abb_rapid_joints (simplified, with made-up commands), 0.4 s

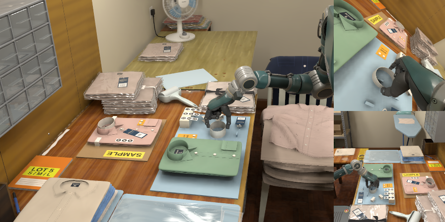R joints 0 33 -16 119 15 -73 29, 463 -195 39, 0 -1 -100, 100 0 0, 39, tips 15 9 125, 15 83 126, 6 44 71, -10 40 63, -21 39 57. Torso joints 732. Base. Camera 252 1229 796, 25 -87 -43, -97 -25 -7
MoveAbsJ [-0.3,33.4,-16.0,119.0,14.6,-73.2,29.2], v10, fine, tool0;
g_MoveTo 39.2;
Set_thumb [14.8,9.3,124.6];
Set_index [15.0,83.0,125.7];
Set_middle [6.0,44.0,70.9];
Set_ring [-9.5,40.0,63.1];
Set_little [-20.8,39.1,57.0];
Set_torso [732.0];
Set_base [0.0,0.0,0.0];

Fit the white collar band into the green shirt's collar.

MoveAbsJ [0.7,33.1,-16.2,119.6,14.7,-74.6,29.3], v20, fine, tool0;
g_MoveTo 23.2;
Set_thumb [14.9,14.0,124.7];
Set_index [15.0,78.6,125.7];
Set_middle [6.0,44.0,67.5];
Set_ring [-9.5,41.0,60.6];
Set_little [-20.8,40.3,54.7];
Set_base [-0.2,0.1,0.0];
